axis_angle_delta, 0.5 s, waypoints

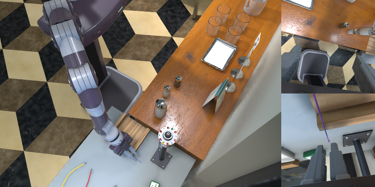R 532 -425 53, 64 -4 -76, 6 100 0, 13. L 378 239 443, 31 -26 -91, 3 -96 28, 94. Base. Camera 711 -598 1170, -26 37 -89, 84 54 -2

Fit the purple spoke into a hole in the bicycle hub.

right position: 2.3 -0.1 -3.2; rotation: -0.94 -0.13 -0.32 0.1
left position: 0.0 0.0 0.0
base: 0.0 0.0 0.0
